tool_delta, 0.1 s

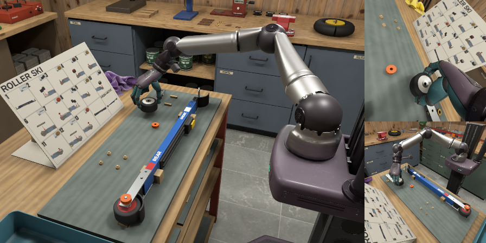R -131 609 1054, 0 100 0, -94 0 -35, 63, tips 15 5 124, 24 82 125, 6 82 125, -10 41 58, -21 40 53. Base. Camera 676, 0 55 83, 100 -1 0

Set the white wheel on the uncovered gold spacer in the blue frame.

R498448472500500500486t501518499i499491499m500491498r499501498l500500500
